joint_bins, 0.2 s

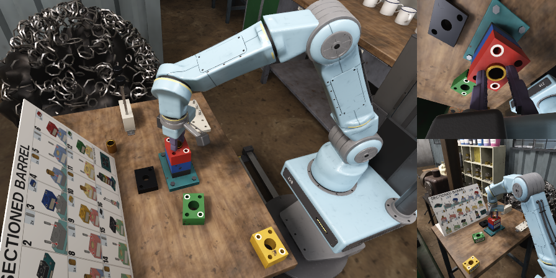R joints 9 29 -6 91 -16 70 11, 579 -123 125, 1 -1 -100, -72 -69 0, 26. Torso joints 398. Base. Camera 702 363 667, -29 -64 -72, -93 35 7

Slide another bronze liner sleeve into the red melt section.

128 128 128 128 128 128 128 147 128 128 128 128
